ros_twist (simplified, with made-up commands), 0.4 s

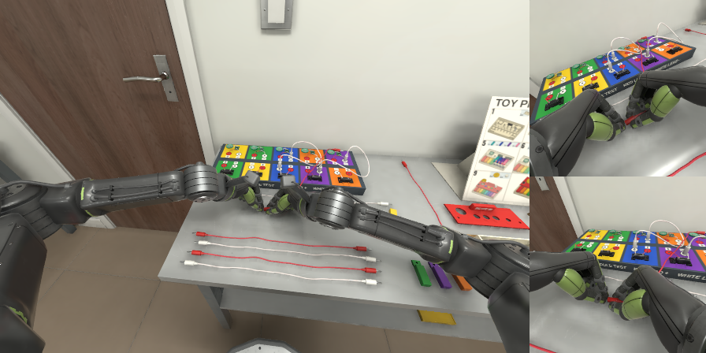R 472 28 14, 1 63 -77, 100 -5 -2, 0, tips 15 36 125, 16 56 126, 7 44 69, -10 40 62, -21 40 56. L 474 59 15, -5 -41 -91, -99 12 0, 0, tips 15 -41 125, 17 -51 125, 6 -44 69, -10 -41 61, -21 -40 55. Base. Head 6 42. Camera 104 8 468, 74 7 -67, 10 -100 0

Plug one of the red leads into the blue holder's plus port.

right_twist: {linear: {x: 0.001, y: -0.001, z: 0.071}, angular: {x: 0.00, y: 0.00, z: 0.00}}
right_gripper: {position: 0.000}
right_thumb: {thumb_x: 0.000, thumb_y: -0.001, thumb_z: 0.001}
right_index: {index_x: -0.001, index_y: 0.002, index_z: 0.000}
right_middle: {middle_x: 0.000, middle_y: 0.000, middle_z: -0.010}
right_ring: {ring_x: 0.000, ring_y: 0.000, ring_z: -0.008}
right_little: {little_x: -0.001, little_y: 0.000, little_z: -0.006}
left_twist: {linear: {x: -0.001, y: 0.102, z: 0.103}, angular: {x: 0.00, y: 0.01, z: -0.03}}
left_gripper: {position: 0.000}
left_thumb: {thumb_x: 0.000, thumb_y: -0.011, thumb_z: -0.003}
left_index: {index_x: -0.001, index_y: 0.004, index_z: -0.001}
left_middle: {middle_x: 0.000, middle_y: 0.000, middle_z: -0.003}
left_ring: {ring_x: 0.000, ring_y: 0.000, ring_z: -0.002}
left_little: {little_x: 0.000, little_y: 0.000, little_z: 0.000}
cmd_vel: {linear: {x: 0.000, y: 0.000}, angular: {z: 0.000}}
head: {pan: 0.00, tilt: 0.00}
